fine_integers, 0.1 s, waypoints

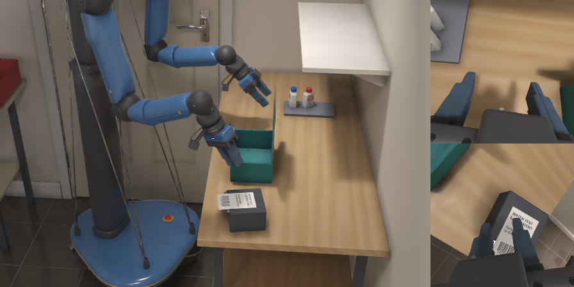R 569 -263 174, 44 14 -89, 87 -33 38, 28. L 487 232 131, 66 19 -73, 24 -97 -4, 70. Base. Camera 1170 -1711 1241, -35 77 -54, 91 42 0
56906,-26304,17377,23521,17222,6757,2794,48708,23249,13125,-27950,-3179,-10926,7000,0,0,0

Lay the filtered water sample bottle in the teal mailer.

58283,-24316,17703,22401,18993,6791,2794,48326,26790,12352,-28012,-2667,-10551,7000,-2,-35,-3
